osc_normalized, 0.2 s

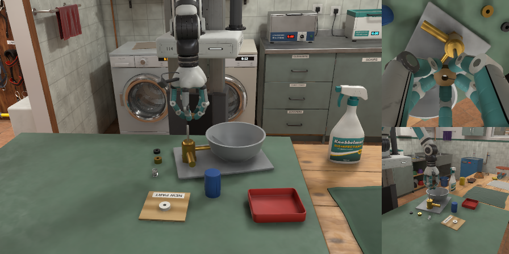R 529 110 182, 3 0 -100, -100 1 -3, 25, tips 0 -21 146, 19 -6 146, 12 16 146, -12 17 146, -20 -7 146. Base. Camera 1451 334 568, -89 -21 -41, -22 98 -4

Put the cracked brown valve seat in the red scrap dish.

[0.160, 0.222, -0.016, 0.042, -0.134, 0.089, 0.87, 0.000, 0.004, 0.006, 0.006, 0.000, 0.007, 0.000, 0.000, 0.000, -0.006, 0.006, 0.006, -0.006, 0.000, 0.006, 0.000, 0.000, 0.000]
